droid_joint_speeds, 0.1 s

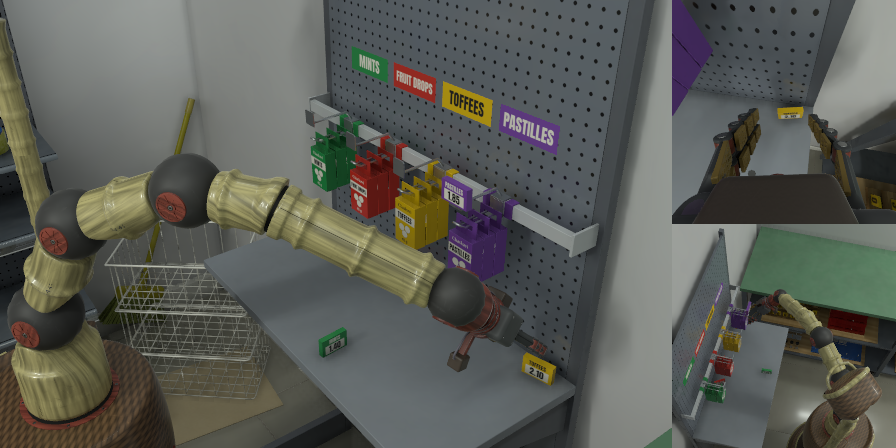R joints 14 28 30 55 50 55 -88, 856 -30 126, 47 52 -71, 74 -67 0, 74. Torso joints 16. Base. Camera 604 -994 924, -4 86 -51, 100 3 -4

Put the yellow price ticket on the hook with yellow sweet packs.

[-0.05, 0.28, 0.02, -0.19, 0.09, -0.10, -0.13, 0.44, 0.000, 0.000, 0.000, 0.00]
